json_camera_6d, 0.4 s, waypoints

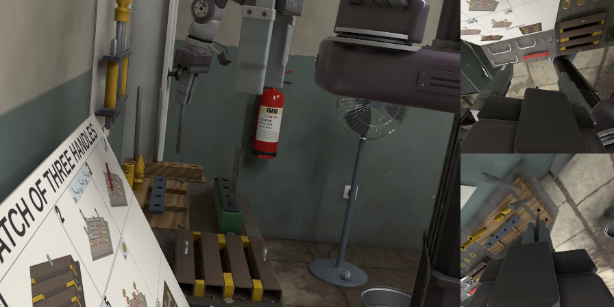R -117 -137 1326, -29 91 29, 42 -16 89, 11. L 35 -83 589, -14 96 23, 29 -18 94, 94. Camera 386, 13 -97 -23
{"right": {"position": [-0.117, -0.137, 1.326], "rotation": [-0.860, -0.380, 0.339, 0.421, -0.156, 0.893], "gripper": 0.011}, "left": {"position": [0.035, -0.083, 0.589], "rotation": [-0.948, -0.192, 0.252, 0.286, -0.179, 0.941], "gripper": 0.094}}

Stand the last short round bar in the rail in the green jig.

{"right": {"position": [-0.007, -0.093, 1.221], "rotation": [-0.865, -0.373, 0.337, 0.415, -0.150, 0.898], "gripper": 0.000}, "left": {"position": [0.035, -0.083, 0.589], "rotation": [-0.948, -0.193, 0.252, 0.287, -0.180, 0.941], "gripper": 0.094}}
